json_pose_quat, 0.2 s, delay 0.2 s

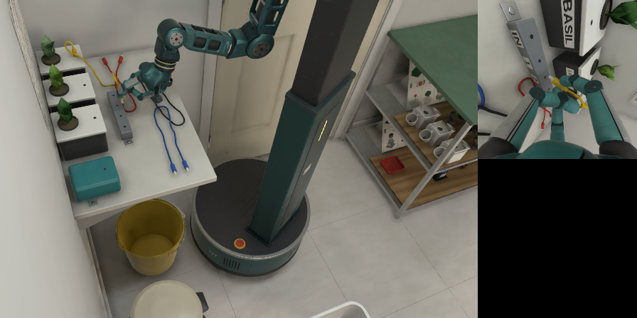R 311 385 94, 54 55 -63, 73 7 68, 18, tips 0 27 115, 12 7 152, -10 6 149. Base. Camera -451 998 1060, 30 -54 -79, -78 -61 12
{"arm": {"position": [0.311, 0.385, 0.094], "rotation": [0.061, 0.535, 0.729, 0.423], "gripper": 0.018, "thumb": [0.000, 0.027, 0.115], "index": [0.012, 0.007, 0.152], "middle": [-0.010, 0.006, 0.149]}, "base": [0.000, 0.000, 0.000]}

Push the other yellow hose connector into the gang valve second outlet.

{"arm": {"position": [0.332, 0.385, 0.077], "rotation": [0.173, 0.412, 0.777, 0.443], "gripper": 0.003, "thumb": [0.000, 0.026, 0.115], "index": [-0.006, -0.003, 0.140], "middle": [0.007, -0.004, 0.136]}}
